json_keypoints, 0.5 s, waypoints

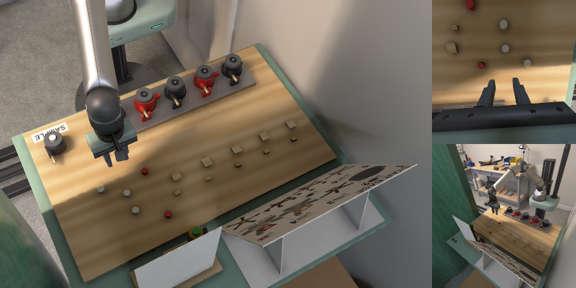R 622 -224 896, 5 0 -100, 0 -100 0, 33. Camera 1214 -358 1988, -41 30 -86, 49 87 7
{"arm": {"points": [615.8, -224.6, 1015.6, 622.2, -197.5, 895.9, 622.2, -250.9, 895.7]}}

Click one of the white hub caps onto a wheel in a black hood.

{"arm": {"points": [646.5, -287.4, 974.5, 646.4, -260.9, 854.5, 646.3, -314.4, 854.6]}}
